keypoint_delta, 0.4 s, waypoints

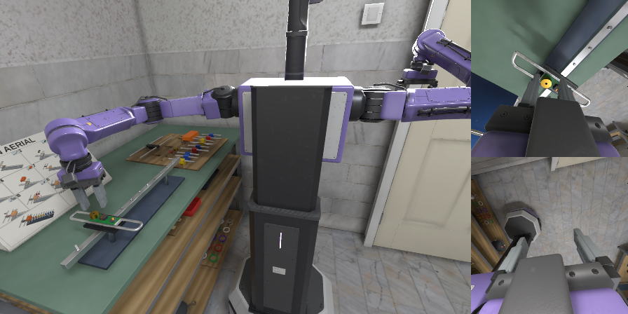R 685 249 895, 0 100 0, 96 0 -28, 94. L -435 396 526, 0 100 0, 98 0 18, 39. Base. Camera 1315, -2 45 89, 100 5 0

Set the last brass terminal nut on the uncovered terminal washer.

R500500501500500500500500500 L519498670492500520508500480 B500500500
